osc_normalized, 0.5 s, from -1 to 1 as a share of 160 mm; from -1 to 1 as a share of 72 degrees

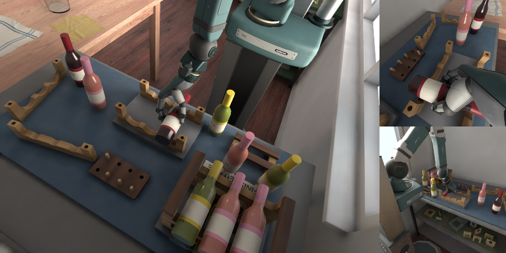R 478 -87 895, 47 48 -74, 12 -86 -49, 45, tips 14 17 124, 24 77 125, 6 77 125. Base. Camera 839 97 1427, -56 -19 -81, -49 86 13

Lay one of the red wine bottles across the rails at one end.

[0.004, 0.016, -0.057, 0.033, 0.005, -0.057, 0.37, 0.000, 0.000, 0.000, 0.000, 0.000, 0.000, 0.000, 0.000, 0.000, 0.000, 0.000, 0.000]
